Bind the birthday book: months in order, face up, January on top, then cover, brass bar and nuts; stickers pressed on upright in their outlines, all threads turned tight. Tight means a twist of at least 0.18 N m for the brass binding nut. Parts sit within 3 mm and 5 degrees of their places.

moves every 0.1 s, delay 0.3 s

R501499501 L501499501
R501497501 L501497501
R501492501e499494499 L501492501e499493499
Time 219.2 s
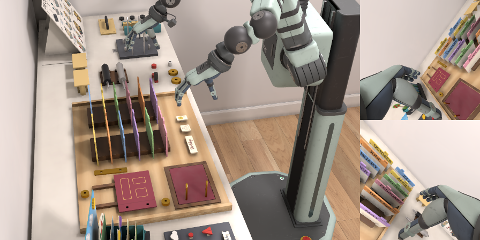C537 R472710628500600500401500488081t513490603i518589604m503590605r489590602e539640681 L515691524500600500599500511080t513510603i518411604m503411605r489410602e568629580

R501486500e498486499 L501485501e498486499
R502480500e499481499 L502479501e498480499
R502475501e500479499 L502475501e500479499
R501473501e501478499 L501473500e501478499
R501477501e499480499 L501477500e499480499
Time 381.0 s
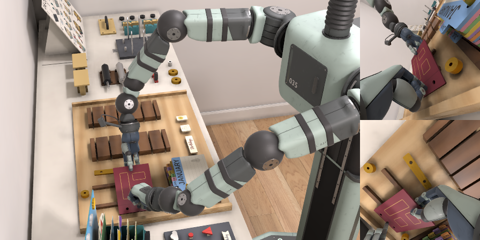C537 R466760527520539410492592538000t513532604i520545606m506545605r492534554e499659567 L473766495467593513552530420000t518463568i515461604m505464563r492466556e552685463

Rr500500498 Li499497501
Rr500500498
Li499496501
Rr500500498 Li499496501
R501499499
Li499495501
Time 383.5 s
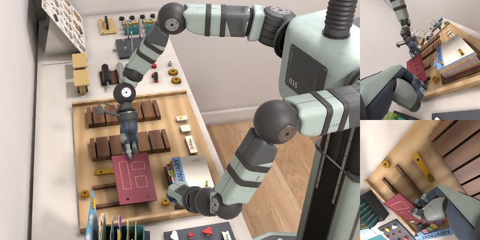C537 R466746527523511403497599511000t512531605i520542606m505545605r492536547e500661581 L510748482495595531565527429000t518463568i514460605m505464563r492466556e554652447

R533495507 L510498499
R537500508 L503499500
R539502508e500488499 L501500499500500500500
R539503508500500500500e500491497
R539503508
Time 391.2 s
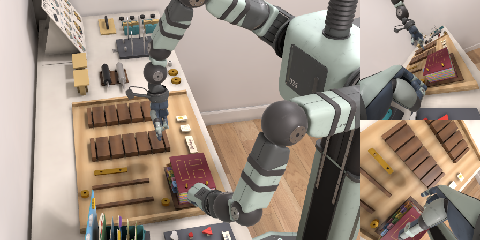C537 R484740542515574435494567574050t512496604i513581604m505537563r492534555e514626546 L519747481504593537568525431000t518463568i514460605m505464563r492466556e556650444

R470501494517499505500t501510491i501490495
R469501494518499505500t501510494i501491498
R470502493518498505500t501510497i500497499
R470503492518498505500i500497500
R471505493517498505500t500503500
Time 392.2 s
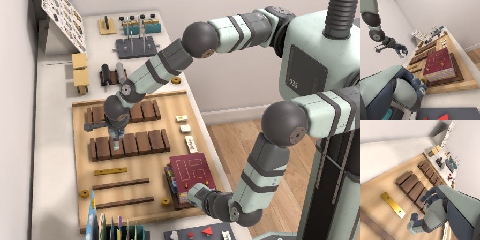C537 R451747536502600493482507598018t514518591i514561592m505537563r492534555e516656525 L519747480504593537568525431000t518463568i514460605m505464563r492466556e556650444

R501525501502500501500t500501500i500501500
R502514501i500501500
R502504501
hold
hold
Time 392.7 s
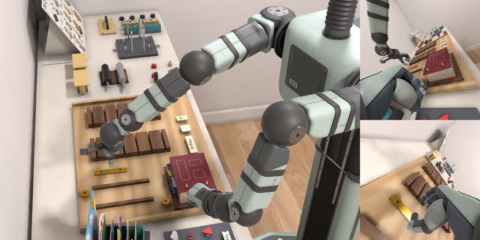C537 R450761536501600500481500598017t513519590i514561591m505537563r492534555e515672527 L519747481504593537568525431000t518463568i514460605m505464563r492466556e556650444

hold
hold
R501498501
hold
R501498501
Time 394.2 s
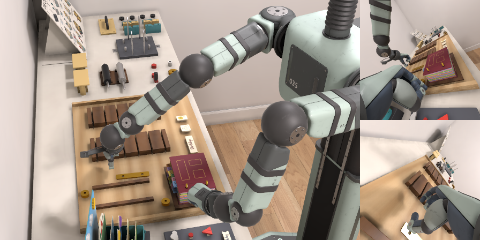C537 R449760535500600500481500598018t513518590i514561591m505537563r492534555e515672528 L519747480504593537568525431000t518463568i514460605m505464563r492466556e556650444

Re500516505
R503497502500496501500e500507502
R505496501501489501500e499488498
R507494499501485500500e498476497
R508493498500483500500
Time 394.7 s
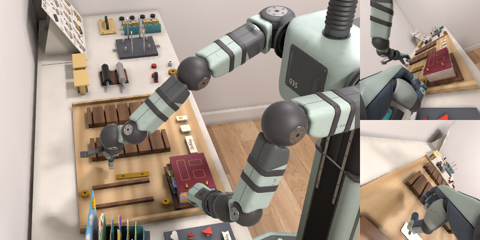C537 R449760535500600499480501598018t513518590i514561591m505537563r492534555e513676531 L519747480504593537568525431000t518463568i514460605m505464563r492466556e556650444

R507493498500482500500
R507494498500483500500
R507495498500483500500
R506494498500483500500
R507494498500483500500
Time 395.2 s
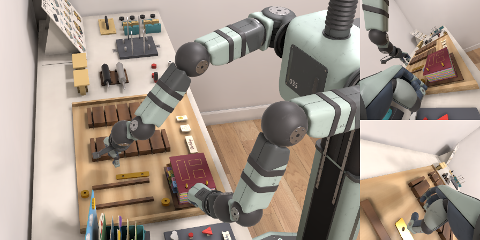C537 R453757534500600500450500586018t513518590i514561591m505537563r492534555e512660530 L519747480504593537568525431000t518463568i514460605m505464563r492466556e556650444

R507494497500483500500
R506494497500483500500
R506495498500483500500
R505496499500487500500
hold
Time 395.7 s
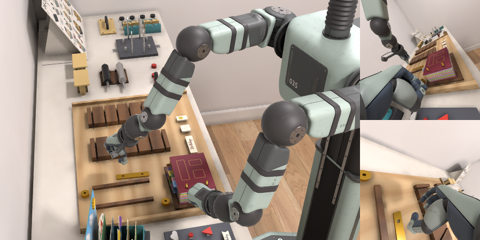C537 R456755533500600500424500565018t513518590i514561591m505537563r492534555e513650530 L519747480504593537568525431000t518463568i514460605m505464563r492466556e556650444

hold
hold
hold
hold
Rt511505503i499507504m500500504r500500501
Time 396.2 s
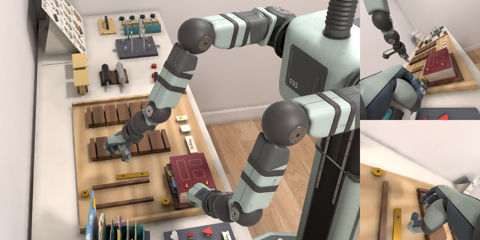C537 R457754532500600500417500556018t513518590i514561591m505537563r492534555e514647530 L519747480504593537568525431000t518463568i514460605m505464563r492466556e556650444

Rt531520501i500524507m499509527r500499513
Rt541537491i504546500m498545543r497521540
Rt533550478i507548490m498582526r494564540
Rt508552470i508536484m500584498r493583517
Rt493539476i506517488r496572488
Rt492520485i503503497m501513491r499529487
Rt496504498i498491508m500497502r500508494
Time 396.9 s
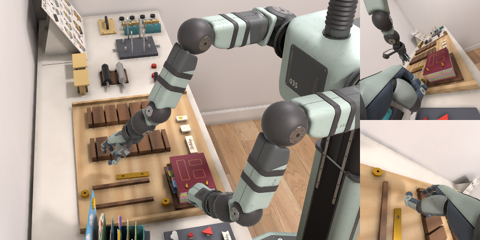C537 R457754532500600500417500556031t558557581i518609592m503593607r488567601e514647530 L519747480504593537568525431000t518463568i514460605m505464563r492466556e556650444

Rt498488509i493466521m499463516r501484510
Rt490475513i492440522m500427501r503442510
Rt479465508i496432512m501421472r506420482
Rt472463497i499454503m502447461r506436460
Rt478473495i501479498r504470460
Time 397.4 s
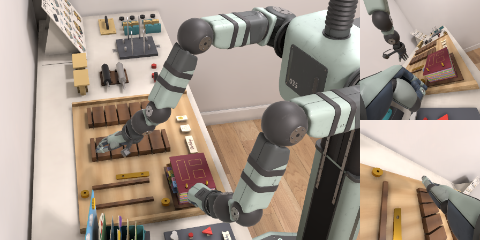C537 R457754532500600500417500556010t549580568i517600598m503605602r486609593e514647530 L519747480504593537568525431000t518463568i514460605m505464563r492466556e556650444

Rt487486496i500496499m501497490
Rt494495498i500497499m500499494r500499494
R502499500500498500500t497498498i500498499r500500496
R503499499500492500500t498497498i500496499
R505500499500486500500
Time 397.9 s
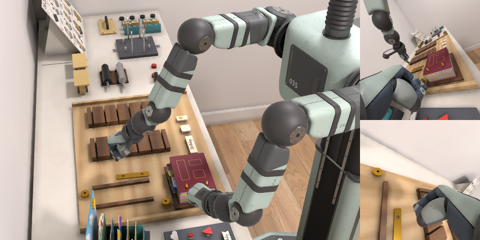C537 R457754532500600500417500556000t519540569i514544606m505537566r492533558e514647530 L519747480504593537568525431000t518463568i514460605m505464563r492466556e556650444

R506500498500483500500i500497499
R506500498499482500500i500499500
R505500498499483500500
R505501498500483501500
R506501498500483500500
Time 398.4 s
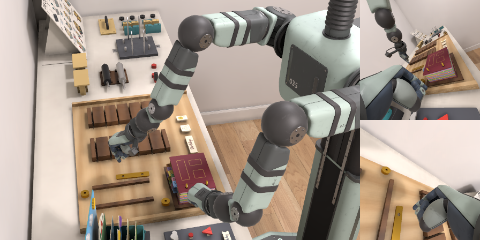C537 R459754531500600500406500534000t518537567i514540604m505536563r492533555e514644531 L519747480504593537568525431000t518463568i514460605m505464563r492466556e556650444

R506500498500482500500i500499500
R506500498500482500500
R506500498500483500500
R506500498500483500500
R506501498500483500500
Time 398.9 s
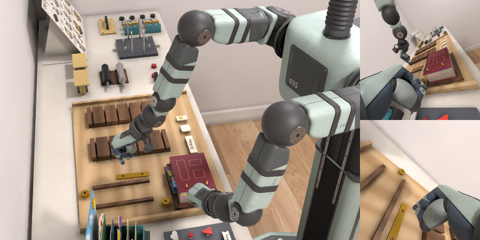C537 R461755530500600500400500501000t518537567i514540605m505536563r492533555e514642533 L519747480504593537568525431000t518463568i514460605m505464563r492466556e556650444

R505501498500483500500
R505501499500482500500
R506500498500482500500
R507500498500482500500
R506501498500483500500
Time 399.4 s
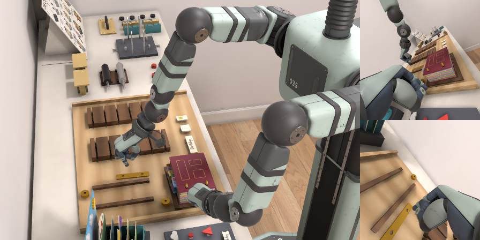C537 R464755528500600500404500473000t518537567i515539604m505536563r492533555e512642535 L519747480504593537568525431000t518463568i514460605m505464563r492466556e556650444

R506501498500483500500
R506501498500483500500
R505500498500483500500
R503500499500490500500
hold
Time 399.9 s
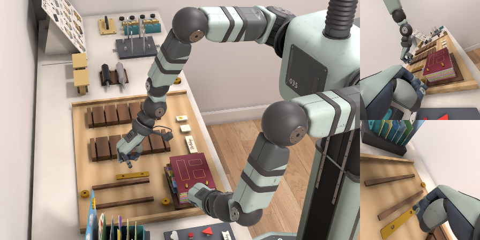C537 R467756527500600500418500443000t518537567i515539604m505536563r492533555e510644538 L519747481504593537568525431000t518463568i514460605m505464563r492466556e556650444

hold
R502499500
R502501500
R502510499499499499500
R502520498
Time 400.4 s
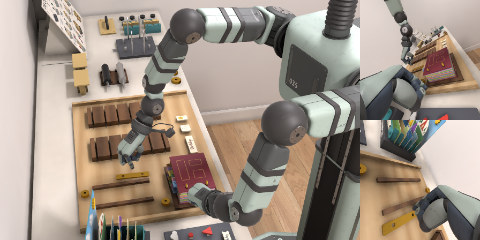C537 R467756527500600500426500433000t518537567i515539604m505536563r492533555e509645539 L519747481504593537568525431000t518463568i514460605m505464563r492466556e556650444

R502521499
R501518500
R500513503
R501509506
R500505510
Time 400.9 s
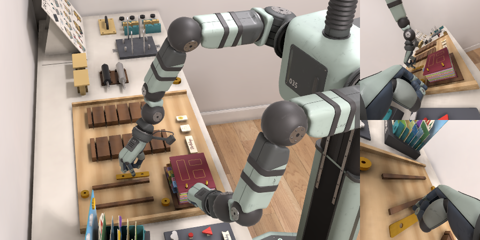C537 R468765526501600499426500432000t518537567i515539604m505536563r492533555e507653540 L519747481504593537568525431000t518463568i514460605m505464563r492466556e556650444

R499501513
R499499514
R499500513
R500500507i500501500
hold
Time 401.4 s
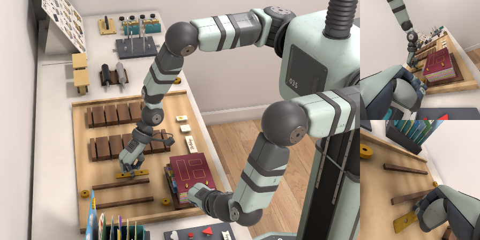C537 R467768531501600499426500433000t518537567i515539604m505536563r492533555e505656543 L519747481504593537568525431000t518463568i514460605m505464563r492466556e556650444

R501499501i500502501
hold
hold
R501497500
R501488500i500501500
R501478500500498500500
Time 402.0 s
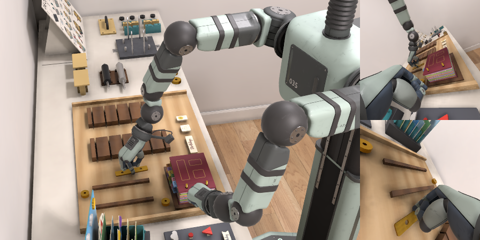C537 R467768533501600499426500433000t517537568i515540604m505536563r492533555e505657544 L519747481504593537568525431000t518463568i514460605m505464563r492466556e556650444

R500476501500492500500
R500480502500487500500i499501500
R500485504500484501500
R500488504500483501500
R500489504500482500500i499503501
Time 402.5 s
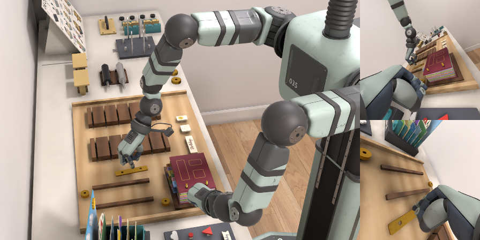C537 R466759534501600499434500425000t517537568i515538604m505536563r492533555e505650545 L519747481504593537568525431000t518463568i514460605m505464563r492466556e556650444

R500490503500483500500
R501494502500490500500i500501501
R501497501i500501500
Ri500501500
hold
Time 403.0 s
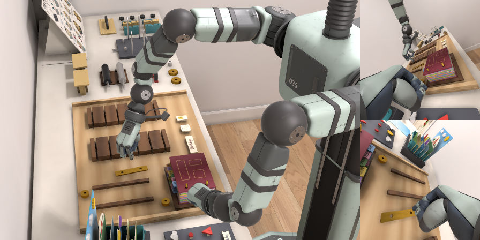C537 R466754535500600500457499410000t517537568i515539604m505536563r492533555e504650549 L519747481504593537568525431000t518463568i514460605m505464563r492466556e556650444

hold
hold
R502500499
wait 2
R501499500
hold
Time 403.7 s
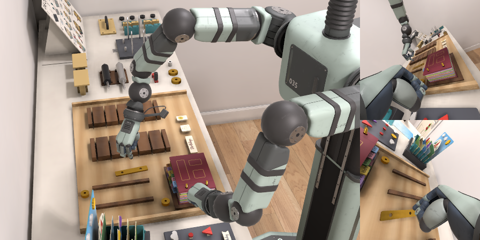C537 R466754535500600499458499409000t517537568i515540604m505536563r492533555e504650549 L519747481504593537568525431000t518463568i514460605m505464563r492466556e556650444

hold
Rt500501502i499503501
Rt499499515i498515504
Rt498484532i498532503
Rt496464534i499541499
Rt496455522i500535496
Rt497466508
Rt499481499
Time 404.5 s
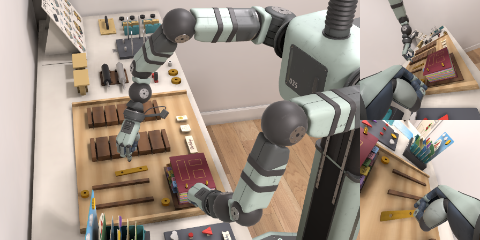C537 R466754535500600499458499409013t515525596i513565608m505536563r492533555e504650549 L519747481504593537568525431000t518463568i514460605m505464563r492466556e556650444

hold
Rt500497499
hold
hold
R501502501500493500500t500508501i500497500
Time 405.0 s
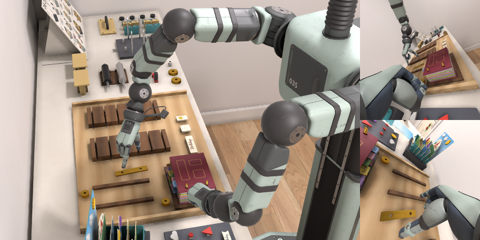C537 R466754535500600499458499409058t513490603i513585605m505536563r492533555e504650549 L519747481504593537568525431000t518463568i514460605m505464563r492466556e556650444

R501504502500486500500t500511498i500494497
R501505503501484500500t500514492i500491492
R501505502500484500500t500512488i500492489
R501505502500484500500t500510489i500493488
R501505502500485500500t500510493i500492492
R502505502500485500500t501510497i501491496
